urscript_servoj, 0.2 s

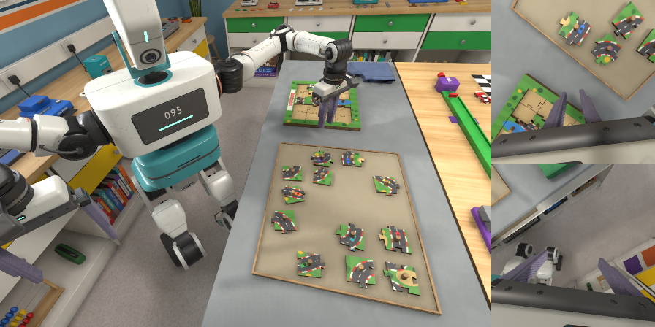R joints -7 126 28 116 130 -89 37, 341 -319 195, 0 0 -100, 0 -100 0, 128. L joints 81 107 -71 119 -83 99 9, 270 498 65, 0 0 -100, -6 -100 0, 32. Torso joints 195. Base. Camera 726 -144 628, -60 36 -71, 58 81 -8
servoj([-0.1232, 2.2059, 0.4804, 2.0196, 2.2690, -1.5501, 0.6387]) # right
rq_move(0) # right
servoj([1.4185, 1.8746, -1.2320, 2.0783, -1.4402, 1.7200, 0.1589]) # left
rq_move(190) # left
set_torso([0.195])
set_base([0.000, 0.000, 0.0000])

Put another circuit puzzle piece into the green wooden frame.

servoj([1.3945, 1.6932, -1.1852, 2.0903, -1.4501, 1.7465, 0.3492]) # left
set_base([0.000, 0.000, -0.0001])
